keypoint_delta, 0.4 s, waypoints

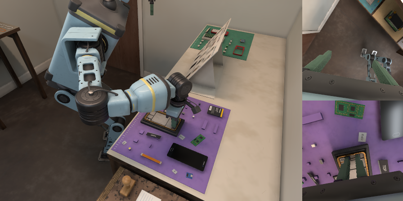R 104 657 572, 0 100 0, -45 0 -89, 16. L 5 481 1452, 0 100 0, 1 0 -100, 110. Base. Camera 689, 0 68 74, 100 0 0

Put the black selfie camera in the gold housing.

R531473535499500495502499503 L501499500 B500500500
